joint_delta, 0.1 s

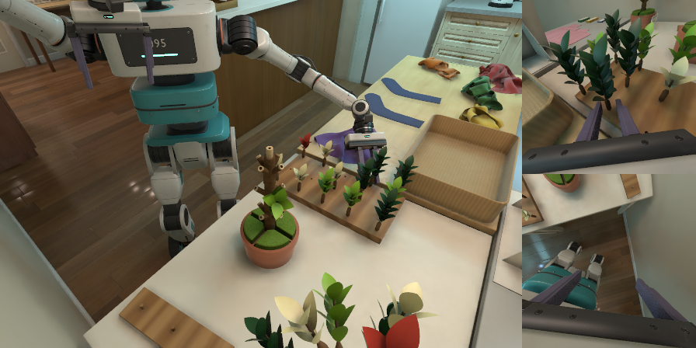R joints 129 20 -88 106 -45 104 -112, 285 -75 428, -9 -17 -98, 36 -92 12, 128. L joints 136 138 -136 83 107 -44 -68, 326 637 48, 79 -4 -62, -6 -100 -1, 32. Torso joints 373. Base. Camera 999 203 694, -76 7 -65, 11 99 -2

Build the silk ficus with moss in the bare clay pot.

L501499500498501499499468 B500500500
